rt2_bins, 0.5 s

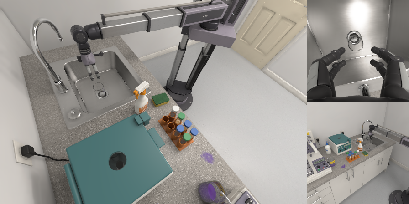R 701 -691 950, 10 9 -99, 77 62 14, 62, tips 19 -38 146, 18 40 146, -18 40 146, -18 -40 146. Camera 1258 -265 1622, -56 -2 -83, -20 97 11

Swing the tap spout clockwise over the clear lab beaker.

0 112 114 143 175 100 78 149 128 131 128 128 124 128 128 125 128 128 131 128
